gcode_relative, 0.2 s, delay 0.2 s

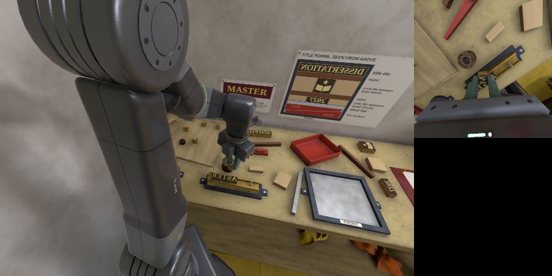R 227 -308 98, 1 0 -100, -96 -27 -1, 21. Camera -97 -39 604, 65 -34 -68, -46 -89 0

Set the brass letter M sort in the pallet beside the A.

G91 G1 X-14.8 Y-2.8 Z-5.5 A-0.3 B-0.1 C-20.8 S0.0
